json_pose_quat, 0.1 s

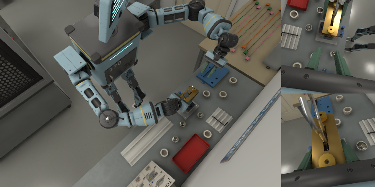R 524 131 145, 0 79 -62, 100 -1 -1, 58. L 525 288 247, 0 -51 -86, -100 0 0, 34. Base. Camera 726 -322 1086, -40 27 -88, 68 72 -9
{"right": {"position": [0.524, 0.131, 0.145], "rotation": [0.309, -0.639, -0.633, -0.308], "gripper": 0.058}, "left": {"position": [0.525, 0.288, 0.247], "rotation": [0.186, 0.681, -0.683, 0.187], "gripper": 0.034}, "base": [0.000, 0.000, 0.000]}

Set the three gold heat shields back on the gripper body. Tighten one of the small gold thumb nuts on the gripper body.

{"right": {"position": [0.524, 0.130, 0.141], "rotation": [0.310, -0.639, -0.633, -0.310], "gripper": 0.048}}
